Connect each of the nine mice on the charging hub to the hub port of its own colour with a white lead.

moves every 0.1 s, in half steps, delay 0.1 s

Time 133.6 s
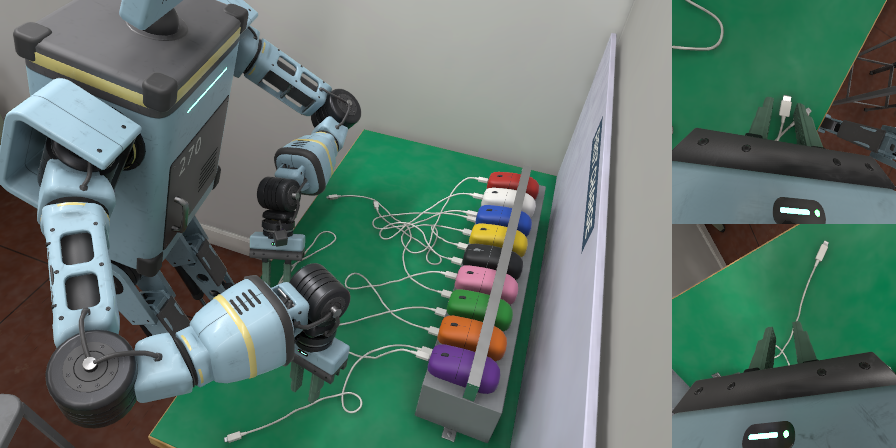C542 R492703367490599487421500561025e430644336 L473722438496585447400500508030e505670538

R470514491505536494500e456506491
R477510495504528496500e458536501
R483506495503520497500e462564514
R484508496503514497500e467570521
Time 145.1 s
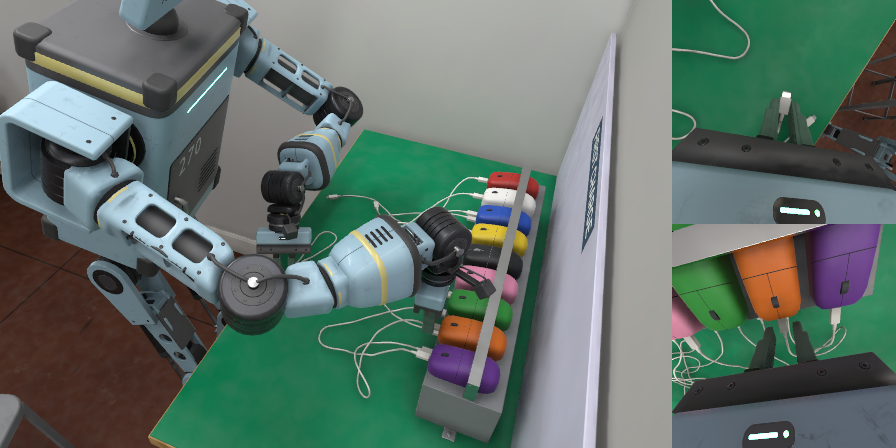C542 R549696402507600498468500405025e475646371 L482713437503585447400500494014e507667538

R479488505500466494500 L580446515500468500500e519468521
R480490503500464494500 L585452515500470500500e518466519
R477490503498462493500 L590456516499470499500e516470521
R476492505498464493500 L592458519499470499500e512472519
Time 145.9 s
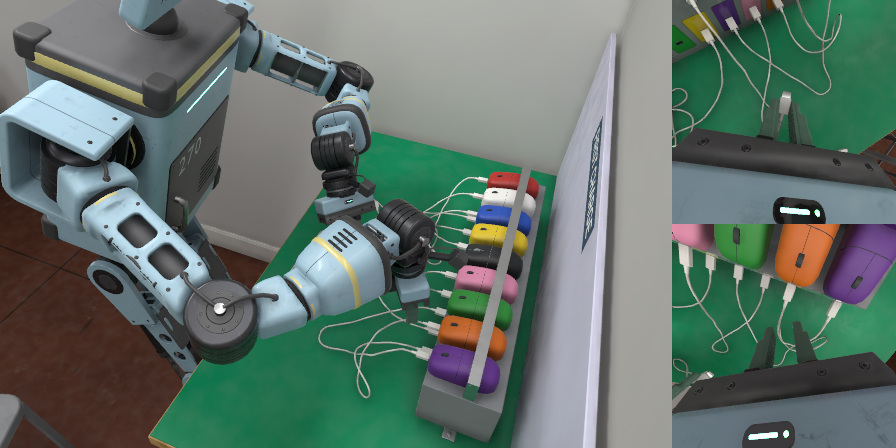C542 R538692403516599504522500402025e465646359 L520696444526585454413500451014e513655546

R465494502501464493500 L594480517499468499500
R462498502503462494500 L591486517499468499500
R460498501504462496500 L588494515500468500500
R459500500504464496500 L584500513501466499500e505490483
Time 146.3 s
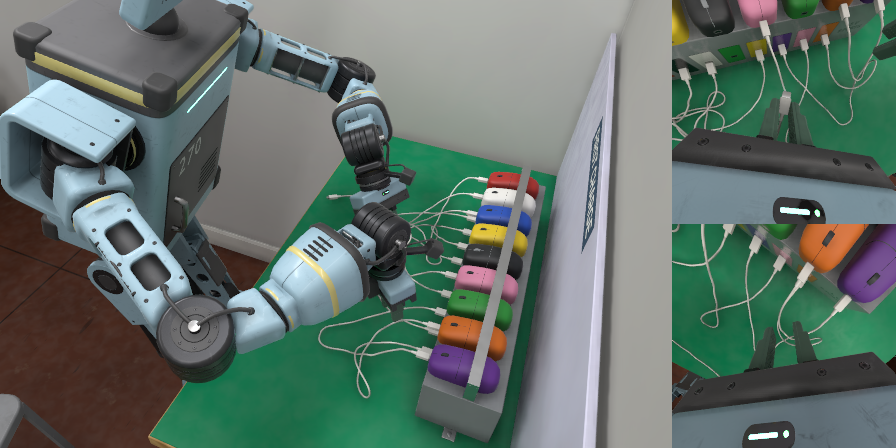C542 R530691404519598510548500412025e458647352 L540693448536584460427499432014e514653546

R458500498504464496500 L577508512500464497500e505494480
R455502498504464496500 L571514509499464499500
R452504499504464496500 L561528508499464499500
R449502499504462496500 L555536508499466499500
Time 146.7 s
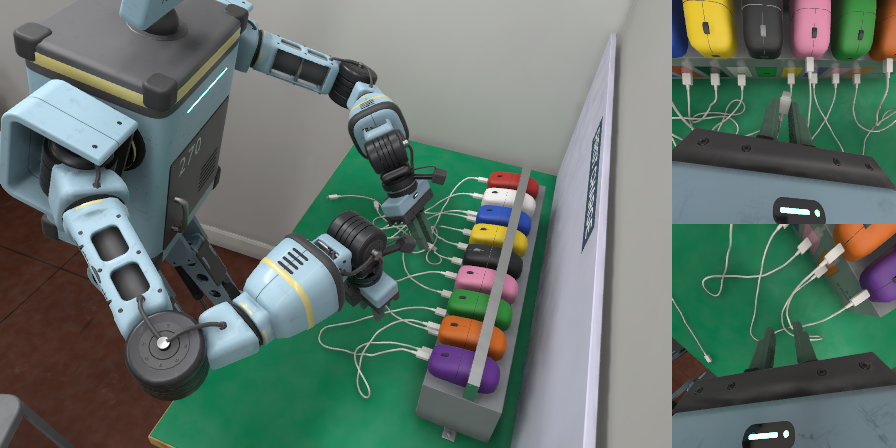C542 R520691403519596518570500429025e450647346 L556696450546584471447500415014e514653540

R448504497506462497500 L548558504500472500500
R446506496507464496500e454490473 L542574502501480499500
R443508496506464497500 L527578501501490499500
R440506496506464497500 L514568500
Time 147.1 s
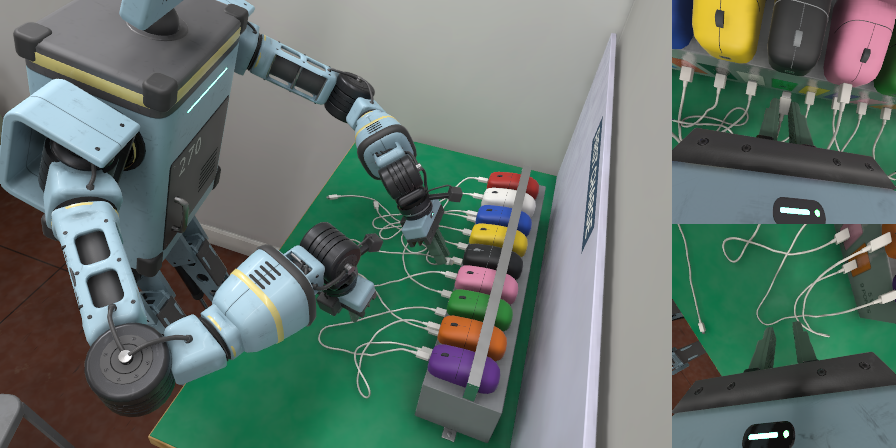C542 R508693403516595527587500451025e440645340 L565710450550584479461500408014e512659534

R440508496507470498500 L506552500
R443510493504476498500 L501532501
R456508494503484500500 L500514500
R470506497501492501500
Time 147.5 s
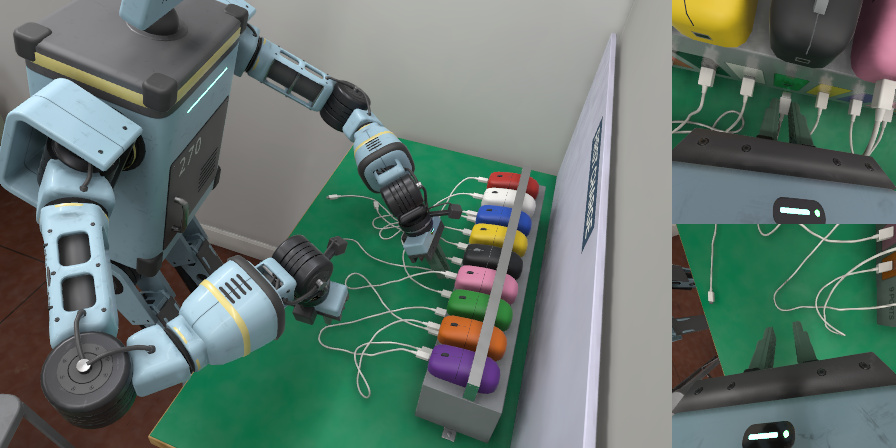C542 R497694401511594532595500467025e430644336 L565718450550584479461500408014e510662533

R486502500
R496500502500500500500
R500500500
hold
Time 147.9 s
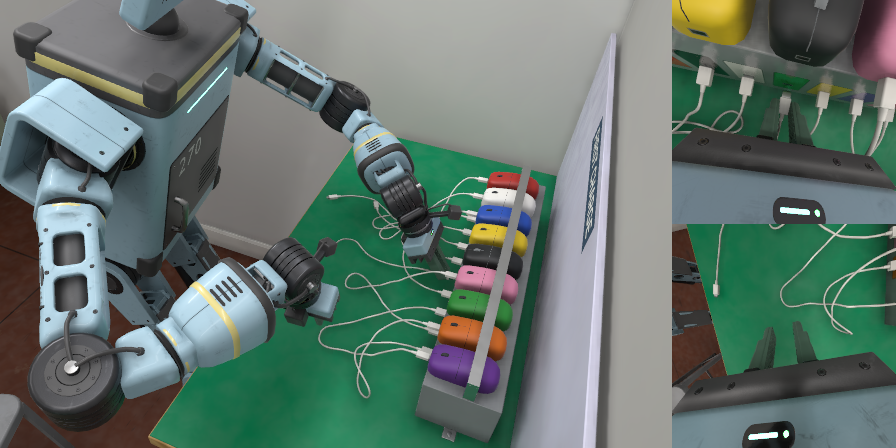C542 R495695401511594533595500468025e429644335 L565718450550584479461500408014e510662533

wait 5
L503500500500498500500
L507500498
L510500495
L511500494
L513498495e504490493
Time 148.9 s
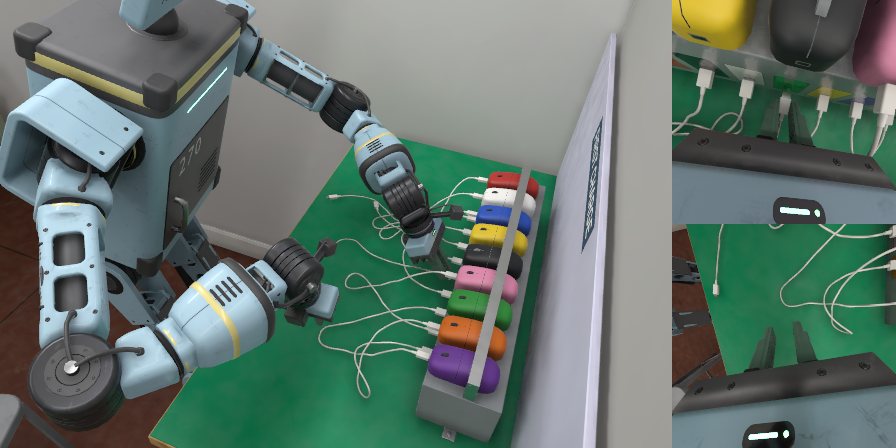C542 R495695401511594533595500468025e429644335 L567718450550584480462500407014e510662531

L514498497
L515500495
L517500494
L521500492
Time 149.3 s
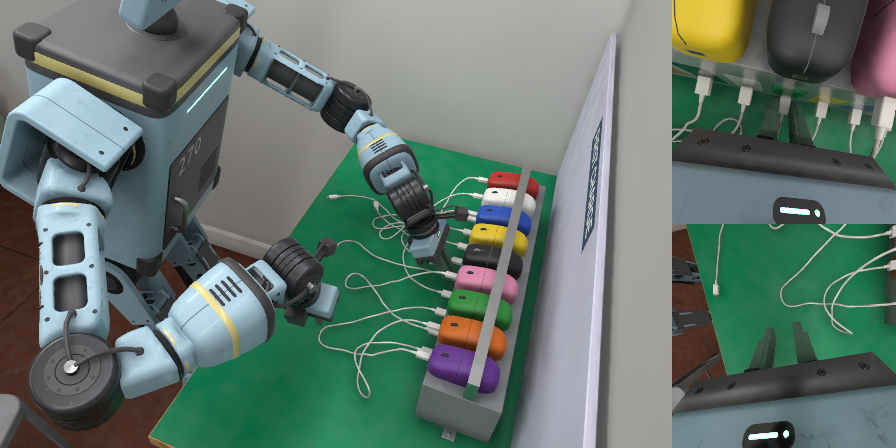C542 R495695402511594533595500468025e429644336 L569718449549585480462500407014e510660529

L524500489
L527500489
L531500488
hold
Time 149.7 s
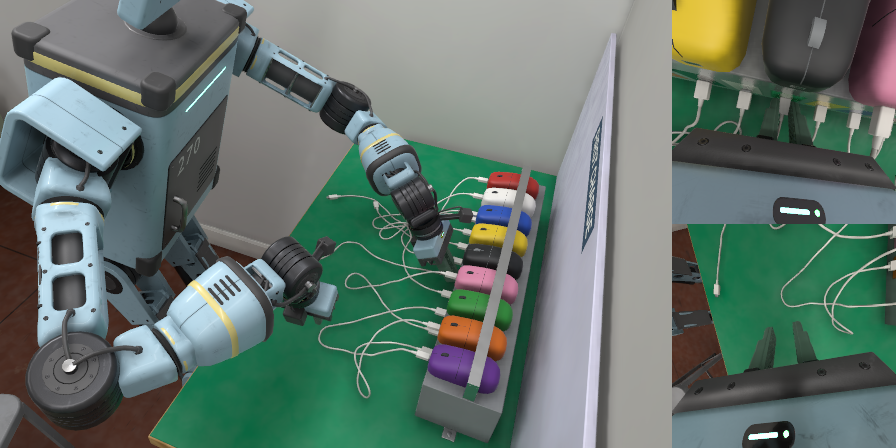C542 R494694402511594532595500468025e429644336 L570718449548586481462500407014e510659526

L527500489
L511500497
L499500501
L496500502
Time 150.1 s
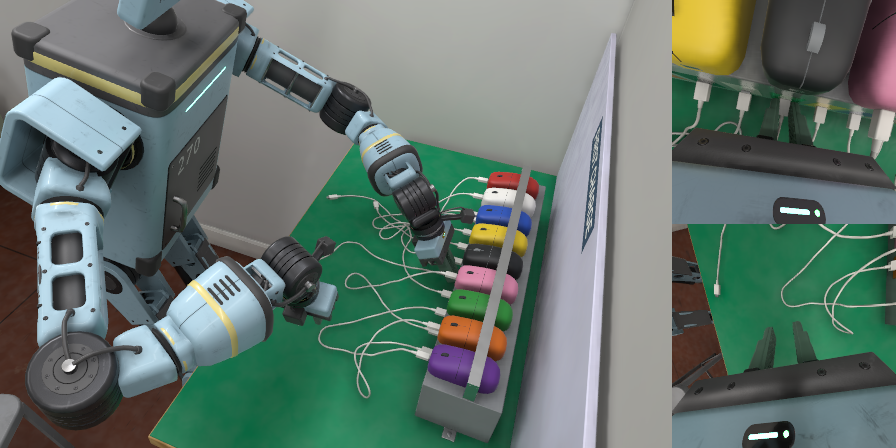C542 R495695401511594533595500468025e429644335 L570718448549585480462500407014e511660528

hold
hold
hold
L500500500
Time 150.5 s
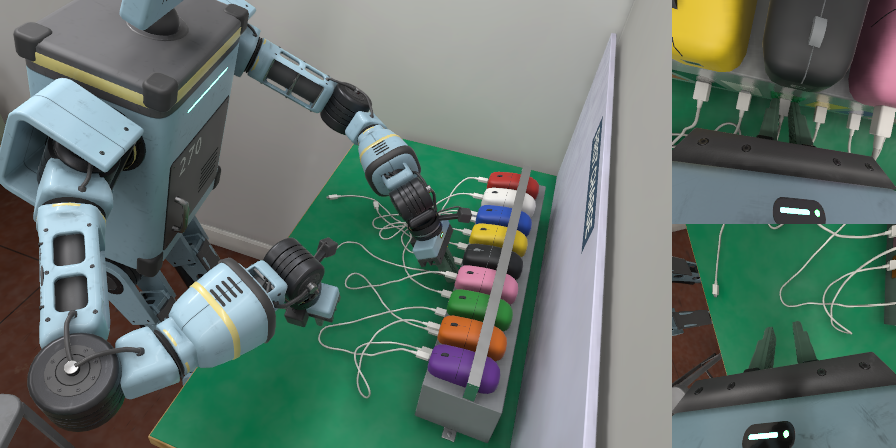C542 R495695401511594533595500468025e429644335 L570718448550584480462500407014e510661528

hold
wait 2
R493502510500494500500 L499500501500500500516
R486502520500488500500 L499498501500500500511
R481504532500478500500 L496484502
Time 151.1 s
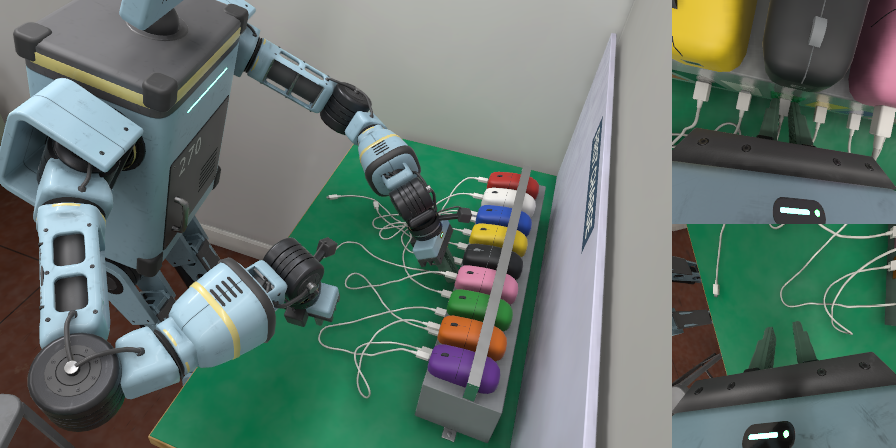C542 R494695403510594533596500471025e429644336 L570718449550584480462500407026e510661529

R477506536501468499500 L494466503
R476508537503462500500 L492440506500494500500
R476508535501462501500 L489422512500486500500
R477506533500462500500 L489426514499476501500
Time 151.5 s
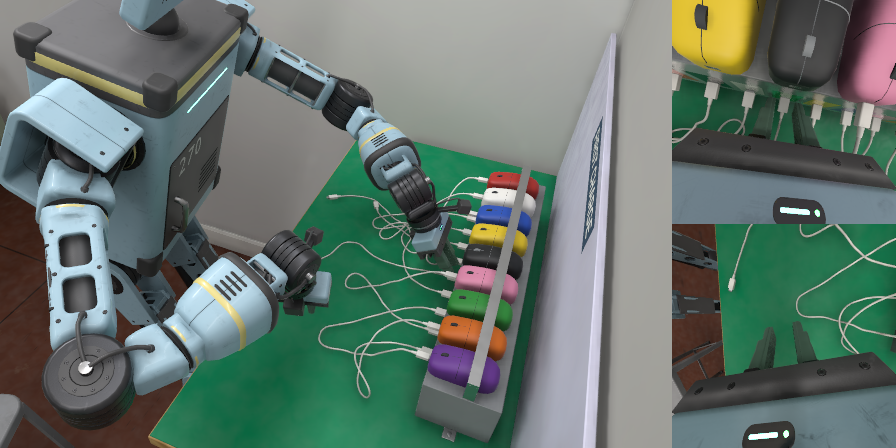C542 R489696410502594535600500494025e433647338 L569709450551584481465500406025e512657531

R477506533500460500500 L488448519500468503500e508478494
R478508532501460501500 L488464519502464504500e507484487
R480508527501462501500 L486470520500462503500e504490484
R480510527500462500500 L484478523500462503500
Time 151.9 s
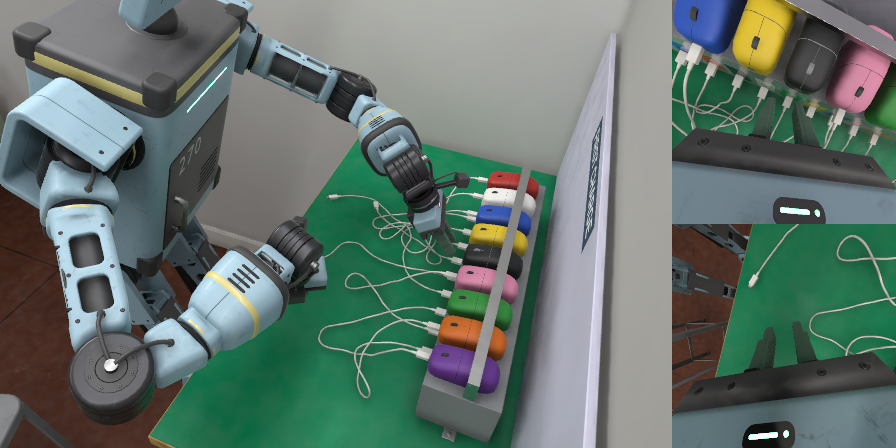C542 R484698417491593535597500524025e439649341 L566698454552585493488500401025e513654530

R480506527501462499500 L485474527500462503500
R480510527501462501500 L484482532500462503500
R482510525501462501500 L483486533500462503500
R482508525500460500500 L478490535500464503500
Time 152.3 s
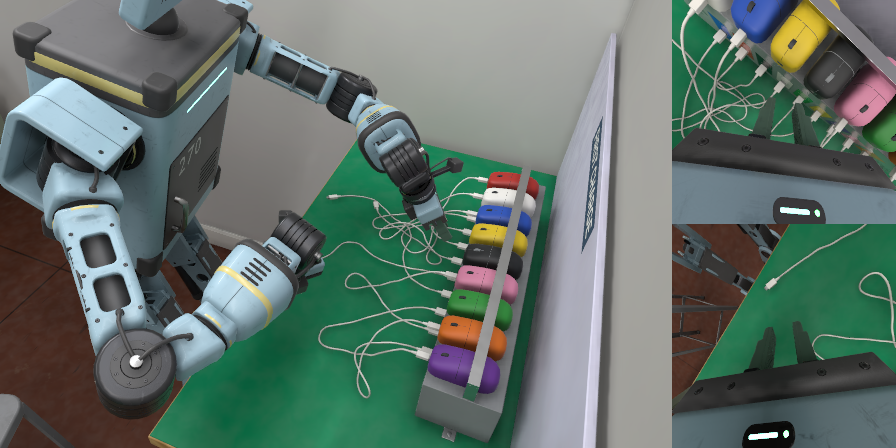C542 R480700423482593532587500550025e444652345 L563694460550586508516500401025e513654529

R482508522500460500500 L478490537500464503500
R482510522501462501500 L477496542500462503500
R485510522501462501500 L477498544499462501500e499506513
R486510520500462500500 L476502549499462501500e501502520
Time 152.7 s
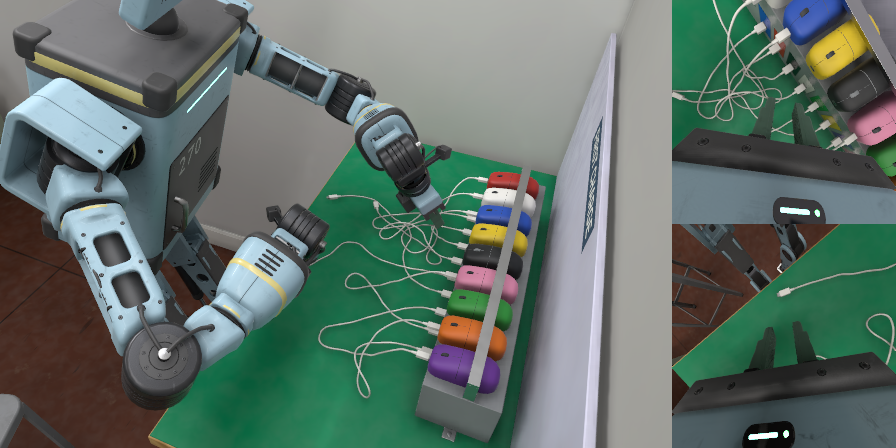C542 R476702427473593525568500573025e450655350 L558692468544587521543500410025e513656530

R486510520500462500500 L475504550499462501500e505494527
R485512519501462501500 L473508552497464503500e505492530
R485512516501462501500 L473510555499464504500e502496532
R488510516500462500500 L473512555499462501500e502490535
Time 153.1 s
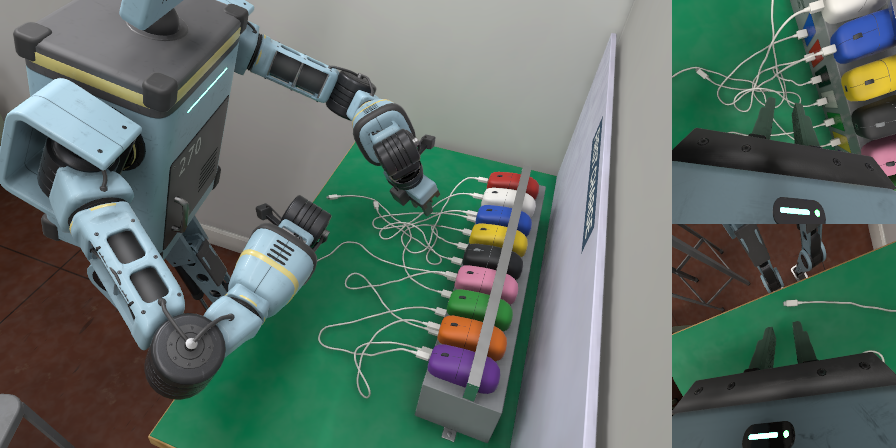C542 R473704431466592517545500589025e456656355 L552693479536588531566499425025e513655537

R488512516500460500500 L470518555499462501500e505484541
R489512514500460500500 L472518556497462503500e505482544
R490512513500462500500 L473522557497464503500e500488544
R492512512500462500500 L475524556497464500500e497488544
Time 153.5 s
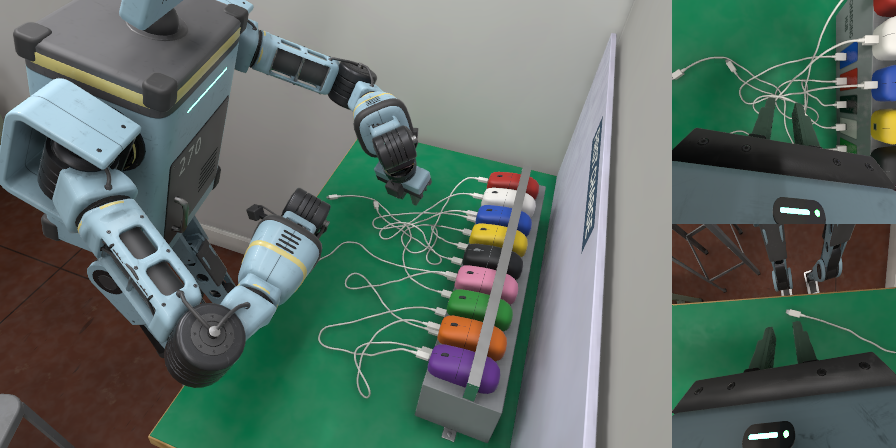C542 R470707435462592506517500599025e462658361 L546697491524589538584500446025e514652546

R492512512500462503500 L473528555497462500500e497486544
R490514510500462503500 L472532553497462503500e498484542
R492512509500462500500 L475532553497464503500e498482542
R493512510500460500500e528490526 L476534549497464500500e494488541
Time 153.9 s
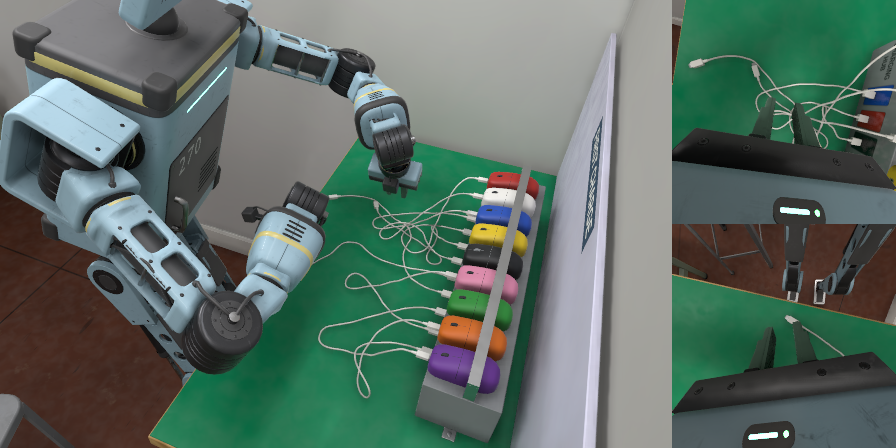C542 R469710437461592495488500599025e466659367 L540703503512590542596500471025e513648555

R495514509500460500500e535474527 L476536546497462500500e488504539
R496514507500462500500e530478526 L476542546497462500500
R496514507499462501500 L477550547497466500500
R496514507499462501500 L481554540497472500500
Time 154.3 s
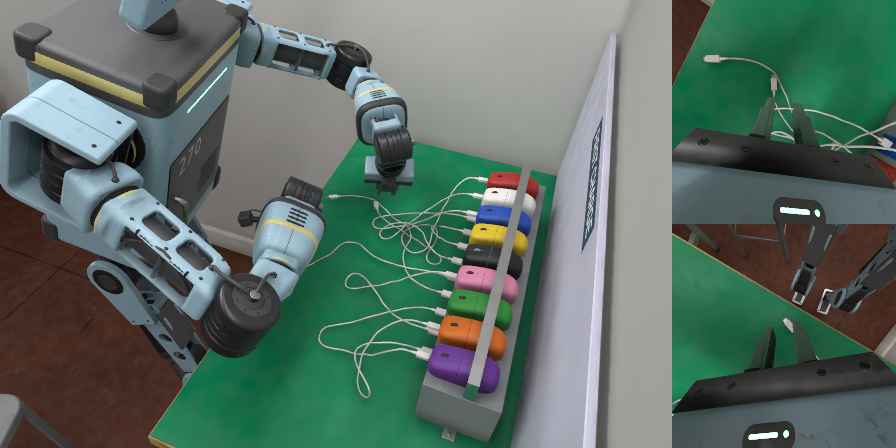C542 R467713439464592484460500592025e472655374 L535711513501591542600500499025e510651563

R497514506500462500500 L485556530497480500500
R497516503500462500500e523482528 L492544517500490500500
R497518503500462500500e526474528 L496530507500496500500
R499520504500466500500 L499514501
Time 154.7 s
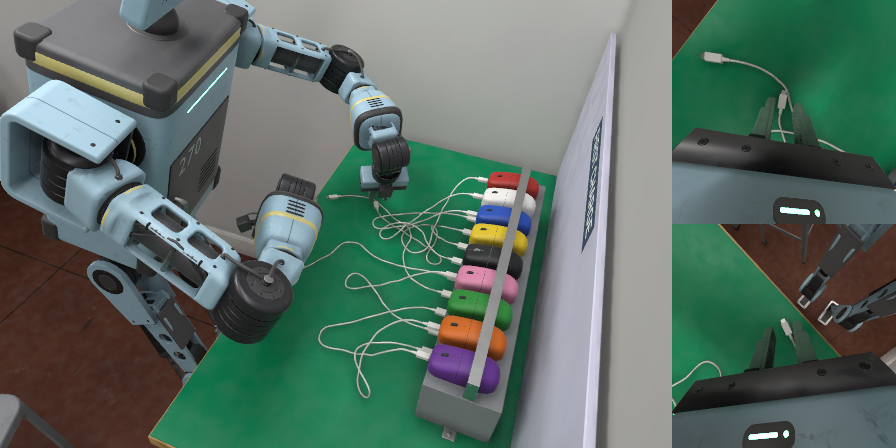C542 R467716440469591474435500576025e477653380 L532722519495591541599500511025e507655566

R499522504499474501500
R499520501499482501500
R500518500500490500500
R500512500
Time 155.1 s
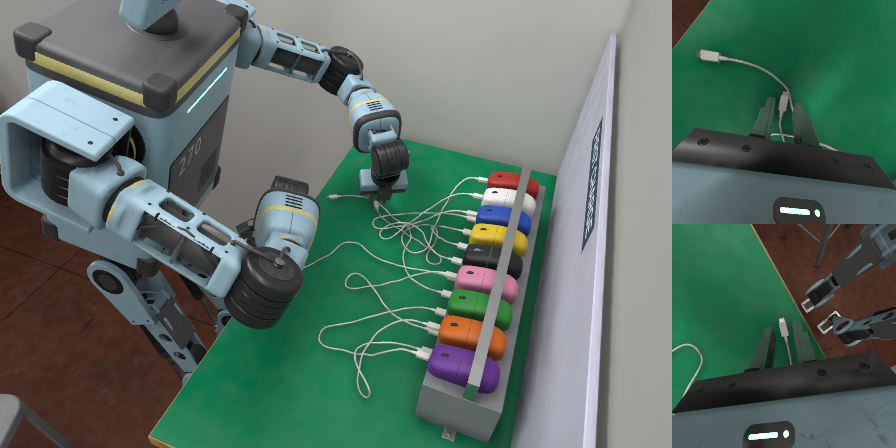C542 R467720440474591468423500564025e478654383 L532723519495591540599500511025e506656566

hold
hold
L500504500500498500491
L501510501
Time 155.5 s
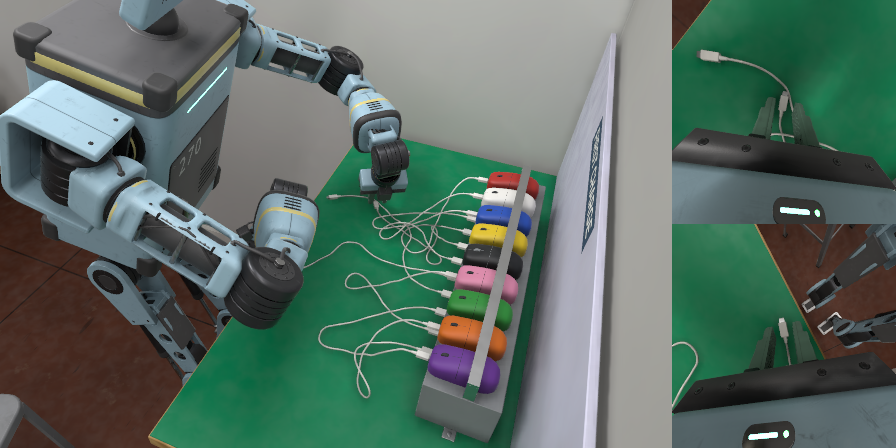C542 R467721440474591468422500563025e478654383 L532723519495591540599500512024e506656566

L500512500
L500510500
L500510500
L500510500
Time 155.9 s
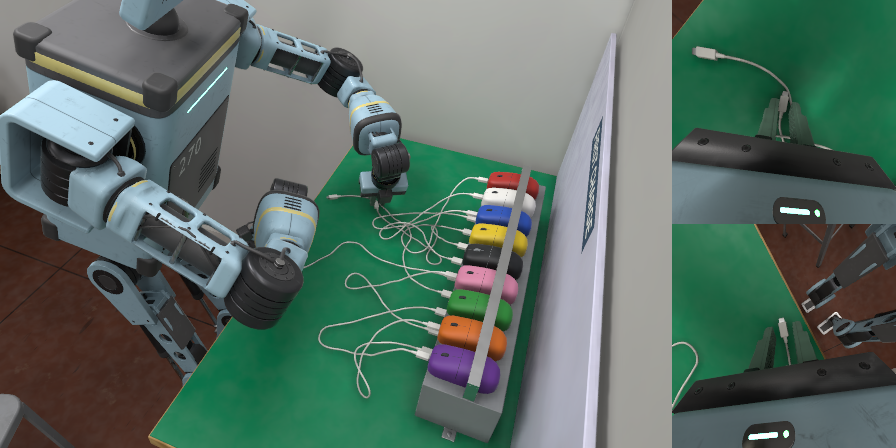C542 R467721440474591468423500563025e478654383 L532725519495591540599500512016e506657566

hold
L500502500
L496500499
L490500499
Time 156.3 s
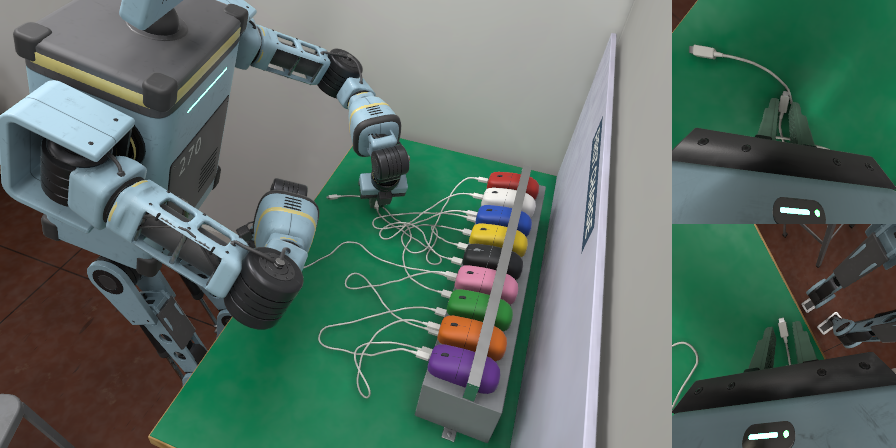C542 R467721440474591468423500563025e478654383 L532726519495591540599500512016e506657566

L490500499
L490502499
L494506500
L499510501500498500500
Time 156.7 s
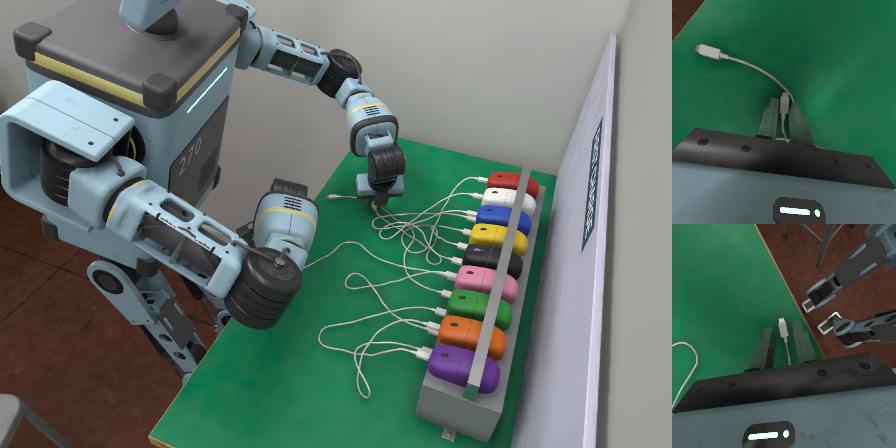C542 R467721440474591468423500563025e478654383 L530727519495591540599500512016e505658566

L500508500
hold
hold
L500502500500500500484
hold
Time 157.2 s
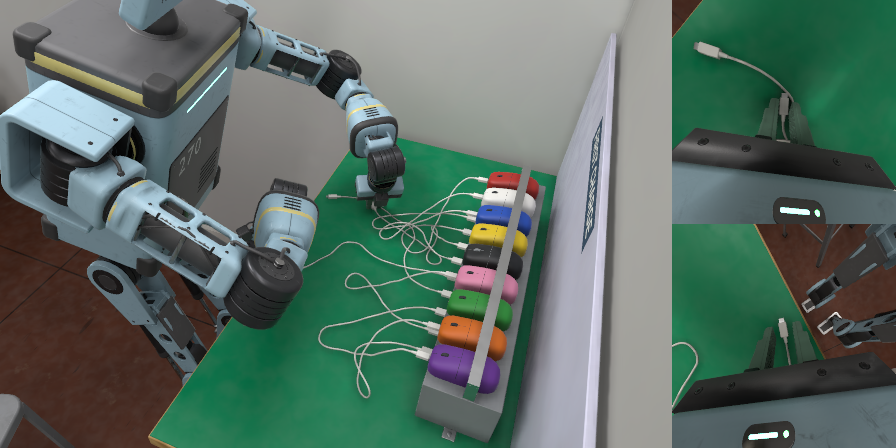C542 R467721440474591468423500563025e478654383 L530727519495591540599500513016e505658566

hold
hold
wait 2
L500488497500504500500
L503474494500510500500
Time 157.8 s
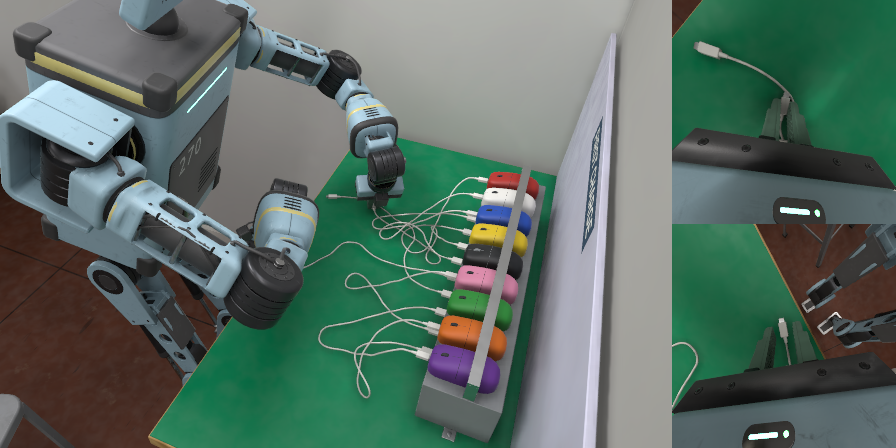C542 R467721440474591468423500563025e478654383 L530727519495591541599500513011e505658566

L508462488500520500500e513476498
L509458481501528501500
L511460477501534501500
L513466474500538500500
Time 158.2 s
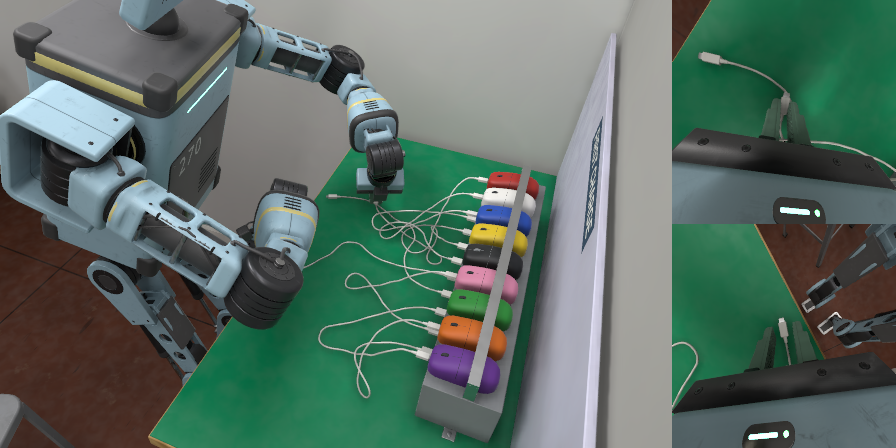C542 R467721440474591468423500563025e478654383 L531719516502591541600500496011e508653565

L515470473500538500500
L515472470501538501500
L517472467500538500500
L519472463500538500500
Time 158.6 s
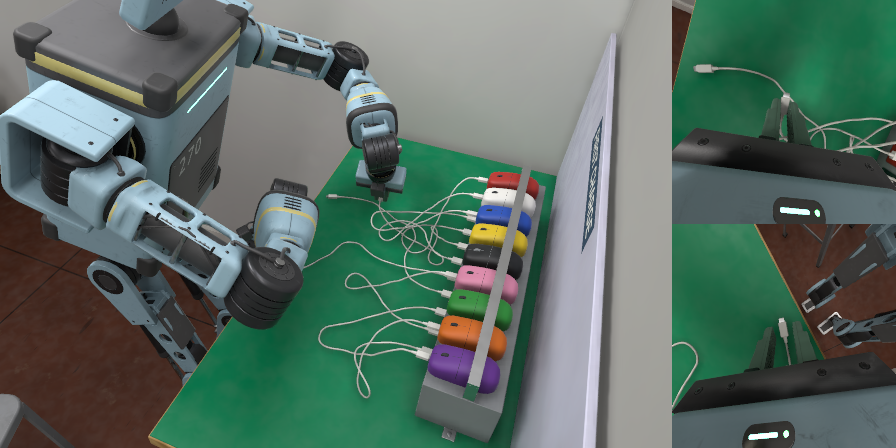C542 R467721440474591468423500563025e478654383 L534713510513591539595500468011e511650562

L519472460500538500500e515476478
L519474460500538500500e515476478
L520476458500538500500e514480477
L520478456500538500500e512484476
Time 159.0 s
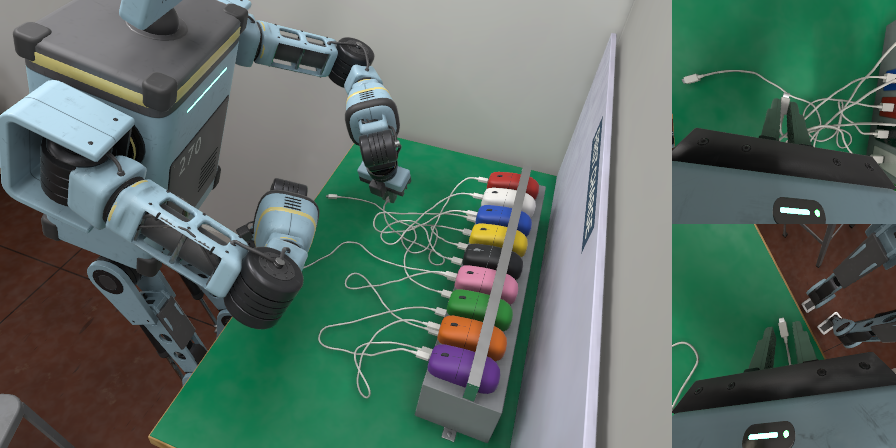C542 R467721440474591468423500563025e478654383 L539707501524591534582500442011e514645557

L524476454501538499500e512482476
R500500500 L523478453500538500500e511482474
L523482453500538500500e509482476
L524482451500538500500
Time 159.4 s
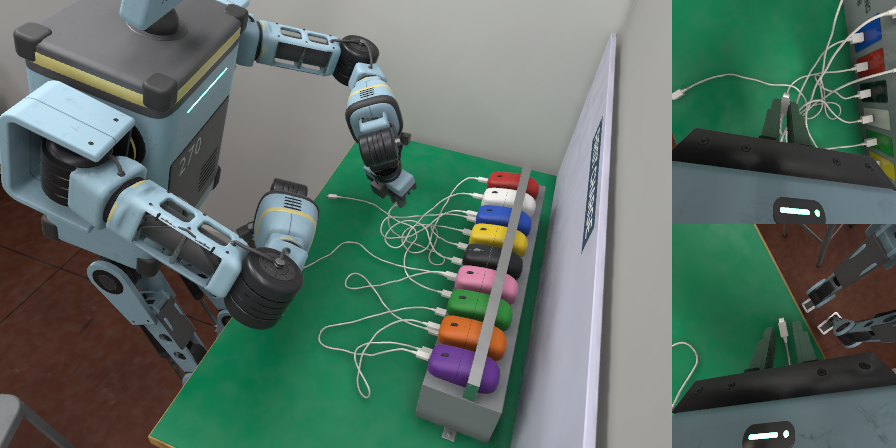C542 R467721440474591468423500563025e478654383 L543702491532591526562500422011e516641552

L523482450500538500500
L523484450500538500500
L524486451499538499500
L523486453499538499500
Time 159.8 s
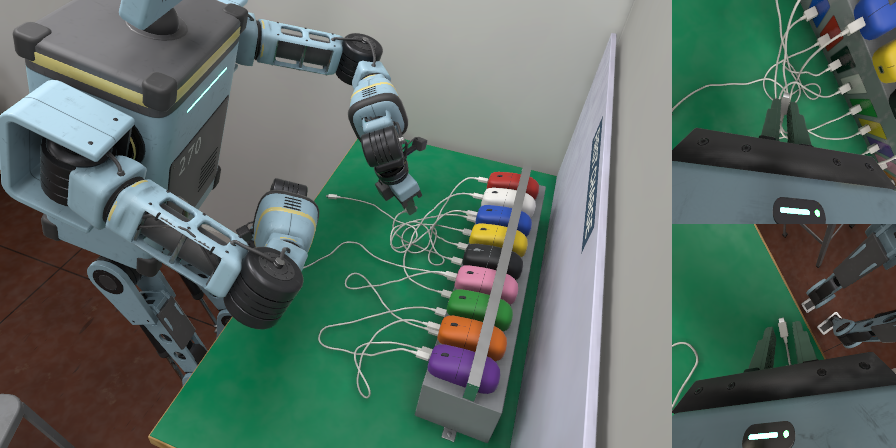C542 R467721440474591468423500563025e478654383 L549699481538591516538500407011e518639547

L523488453500538500500
L523490453501538499500
L521492454501538499500e505484480
L521492457500538500500
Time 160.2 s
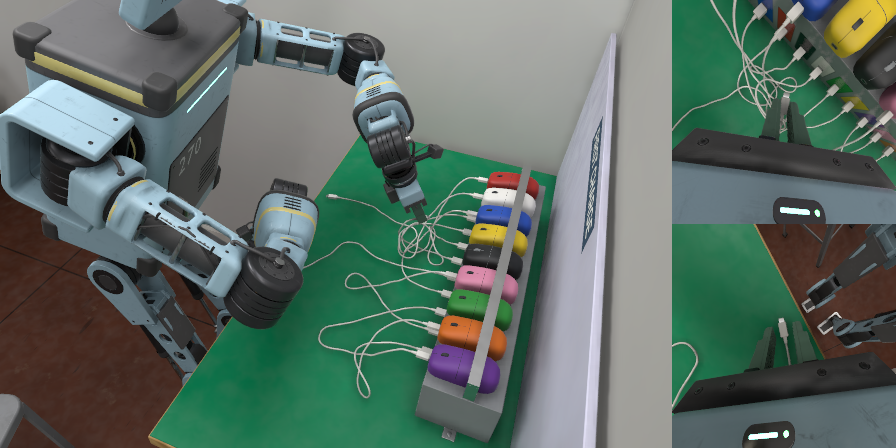C542 R467721440474591468423500563025e478654383 L553697470542591504510500400011e519636543

L521494457500538500500
L520496458500538500500
L521498457500538500500
L523502456500536500500
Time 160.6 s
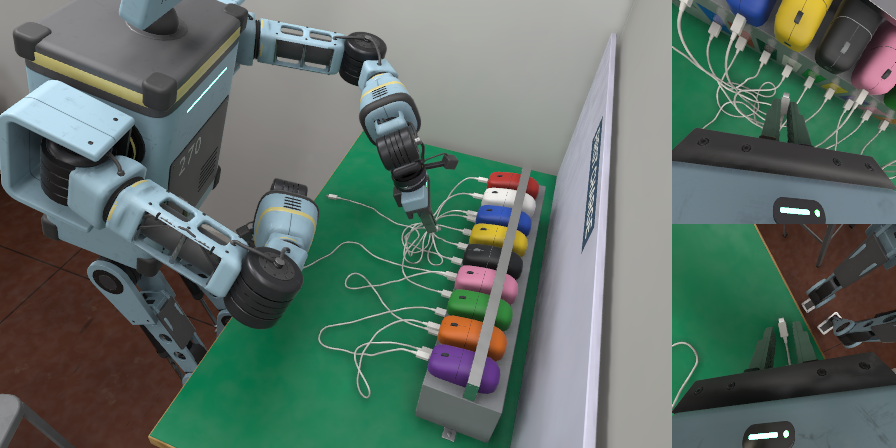C542 R467721440474591468423500563025e478654383 L558696461542591492481500402011e519635539

L526510455500530500500
L529514458499522499500
L525516468
L516516483
